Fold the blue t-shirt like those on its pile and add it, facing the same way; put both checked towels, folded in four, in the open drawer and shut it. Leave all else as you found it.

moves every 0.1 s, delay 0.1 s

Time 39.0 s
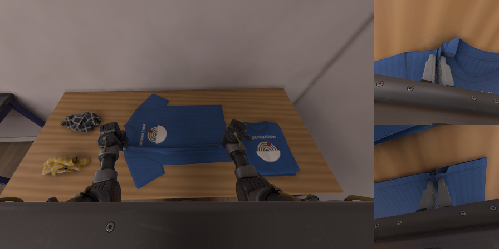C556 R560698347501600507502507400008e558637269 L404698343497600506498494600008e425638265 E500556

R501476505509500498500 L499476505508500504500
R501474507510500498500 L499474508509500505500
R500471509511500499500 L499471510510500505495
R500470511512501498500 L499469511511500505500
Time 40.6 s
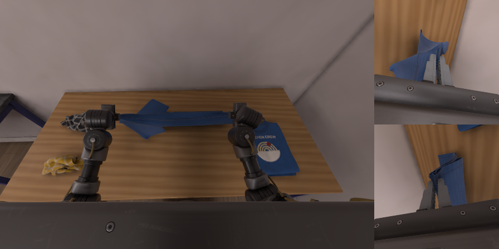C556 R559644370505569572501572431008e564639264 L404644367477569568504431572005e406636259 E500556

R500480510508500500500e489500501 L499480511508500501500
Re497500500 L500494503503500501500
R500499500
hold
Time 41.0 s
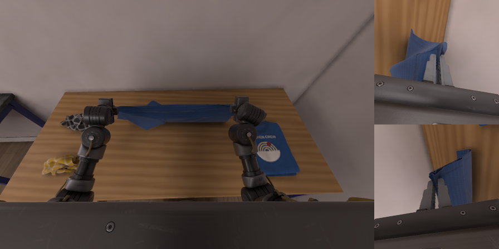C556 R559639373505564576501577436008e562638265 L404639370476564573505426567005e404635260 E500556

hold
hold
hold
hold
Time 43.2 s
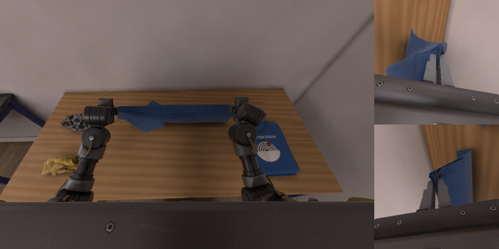C556 R559639373505564576501577436008e562638265 L404639370476564573505426567005e404635260 E500556

hold
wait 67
R501506492 L500505491500500500500
R501512483499500500500 L500512483499500500500
R500514478498500500500 L500515478498500501500
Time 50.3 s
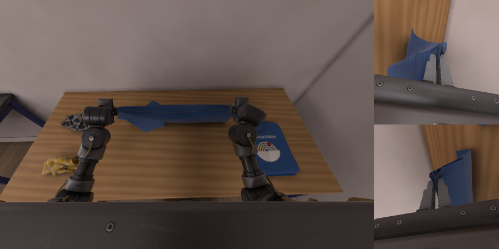C556 R559642369505565576501576435008e561639260 L404642366477565572505427568005e403635256 E500556

R501515478 L500515478
R501517478499500500500 L500517479499499500500
R500518479499500500500e499504473 L500519479498499500500
R501520478498500500500 L500520478
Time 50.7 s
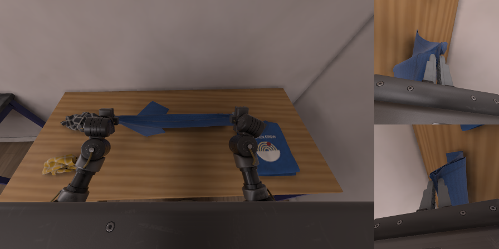C556 R559648361505566575501575434008e561642250 L404648358476566571505428569005e398635248 E500556

R502521477498500500500 L500520477498500501500e486496480
R501523475498500500500 L500522475497499501500e486495481
R501524475498500500500 L500524475497499500500e491497481
R501525475497500500500 L500526475497499500500e495498479
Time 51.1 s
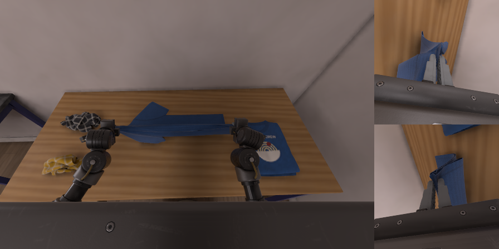C556 R560658351505569573501573431008e560643237 L404658348475569568505431572005e393634239 E500556

R501525476 L500526476498500501500
R501526476498500500500 L501526476498500501500
R501526476497500500500 L500525476497499501500
R501526477497500500500 L500525477497499500500
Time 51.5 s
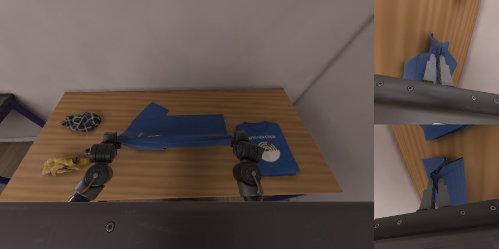C556 R560671339505572569501570428008e560642225 L404671336474572565505434575005e393633229 E500556

R501527477497500500500 L500527478496499500500
R501528477497500500500 L500528477496500500500e500499485
R501528478497500500500 L500528478496500501500e499498486
R501526479497500500500 L500527478496499501500e502499487
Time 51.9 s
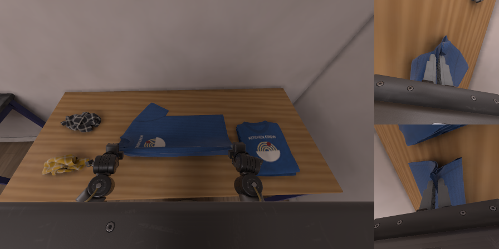C556 R560681330504574567501567425008e560640215 L404681327473575561505438578005e393633222 E500556

R501525479496500500500 L501526478496499500500
R501524479496500500500 L501523480496500500500
R501521480497500500500 L500520481496500500500
R500517482497500500500e504497489 L500517482497499500500
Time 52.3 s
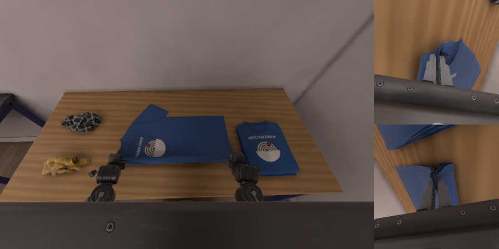C556 R560693320504578562501562422008e561639209 L405693317473578556505443582005e395632217 E500556

R500515482497500500500e504497490 L500516482497499500500
R501513483497500500500e501496490 L500513483497500500500
R501512484e500496491 L500511484497500500500
R500510485498500500500e501497491 L500510484497499501500
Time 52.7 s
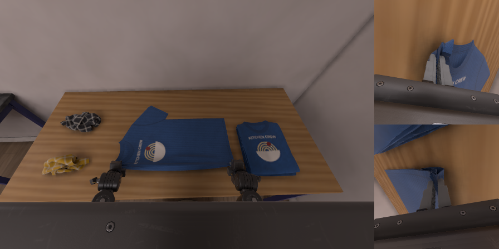C556 R561699314504580559501559420008e562637205 L405699310473580553504446584005e395632213 E500556

R500507486498500499500e501498492 L500508486497499501500
R500504492e500498496 L500505492
R500502498499500500500e500499499
hold
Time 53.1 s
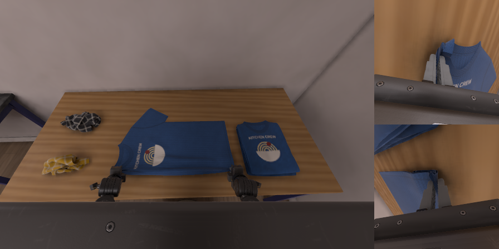C556 R560702309505581558502558418008e562636203 L405702306472582550504449586005e396631212 E500556

L500500500
hold
hold
hold
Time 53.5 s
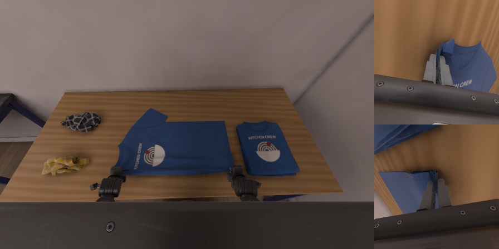C556 R561702309505582557502557418008e562636203 L405702306472582550504449586005e396631211 E500556

R500499500500500500517 L500500500500500500519
hold
hold
hold
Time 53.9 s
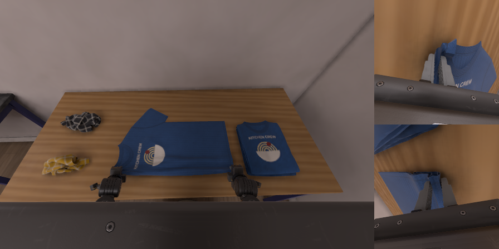C556 R561701309505582557502557418025e562636203 L405702306472582550504449586024e396631211 E500556

hold
hold
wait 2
R500491490500500500503 L505490491500500500503
R500481481500500500506 L508481484500500500506
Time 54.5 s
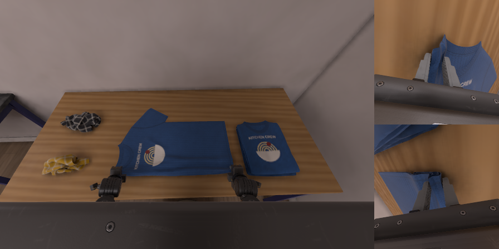C556 R561699306505582557502557418025e562636200 L406699303472582550504449586024e396631209 E500556

R499478483 L507478486
R499478493500500500515 L504478494499500500512
R499479508495500500500 L499479507496500498500e491500510
R499480521490501499510 L495480520492500496510e489501518
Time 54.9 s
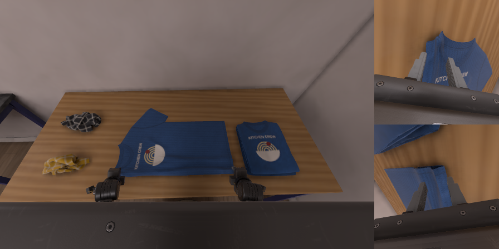C555 R560689306505584553502553415047e560634199 L407689303474584547503452588046e395630209 E500556

R498483532489500499500e491518552 L493482532490500495500e517512517
R496487537489500500500e518520569 L491486536490500495503e552525519
R499494538489500501500e538517579 L493493534490500495500e567529532
R501500537488500501505e535508577 L498499534490501495500e559523547
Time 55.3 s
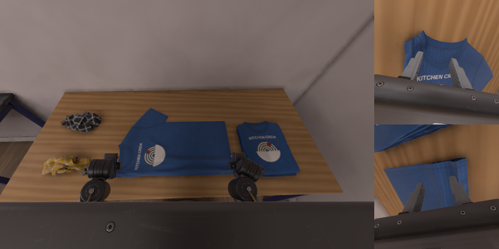C556 R559684321505592539501539408055e566642225 L404684318481592533499466594053e413639219 E500556

R501504539488500501500e518501569 L500503537490501495500e539513558
R498505541488499501500e500498562 L498506541490501494505
R496506542488499501500e487495558 L497508542490500494500
R496507542488500501505 L498508542490500494500
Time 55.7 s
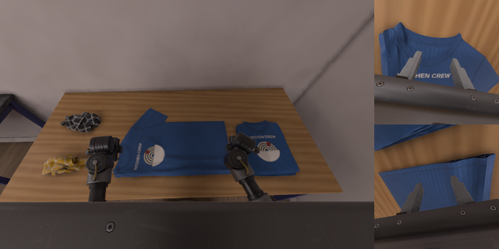C556 R559687336503597524502524403055e567641253 L404687333489597521498479598058e425642245 E500556

R499509540489500501500 L499508540491501495500
R500510539489499501500 L501508539491501495500
R499511538491500501500 L500511538492500496500
R498514537493500501500 L498514537494500497503
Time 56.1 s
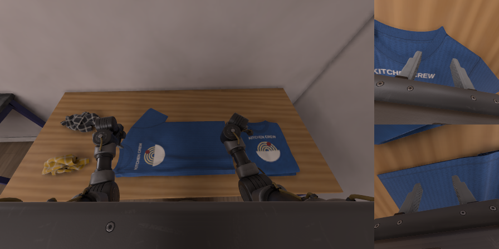C556 R558692356501600506502506400060e557633277 L403692353497600506498494600058e423636271 E500556

R498518535494500501500 L498518536495500497500
R498520534495500500500 L499520534495500497500
R498514522497500500500 L500514522
R499505508
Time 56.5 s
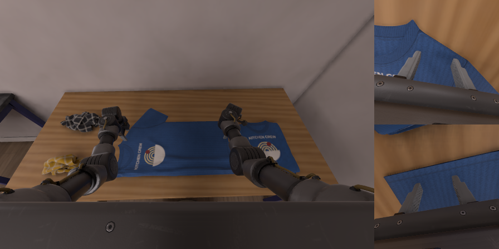C556 R557699367500600499502499400060e552620296 L403699364500600500498500600061e421624290 E500556

R501501499501500500500
hold
hold
hold
